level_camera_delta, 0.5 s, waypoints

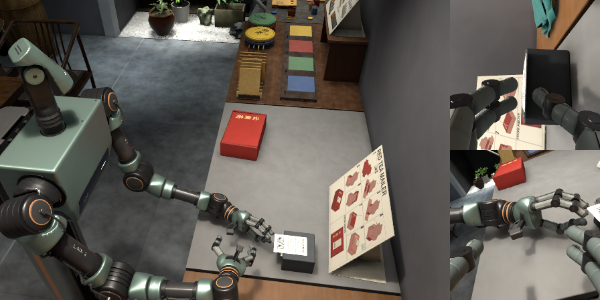R 21 1100 763, 13 38 92, 94 25 -23, 91, tips 0 -54 145, 12 53 147, -12 54 146. L 140 1178 851, 78 2 -62, -2 100 2, 16, tips 0 17 146, 12 -16 147, -12 -16 147. Base. Camera 2054, -1 67 75, 100 1 0

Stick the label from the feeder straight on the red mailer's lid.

R500500500500500500501t500500501i500500500m500500500 L528502476499500498501t500500499i500500500m500499500
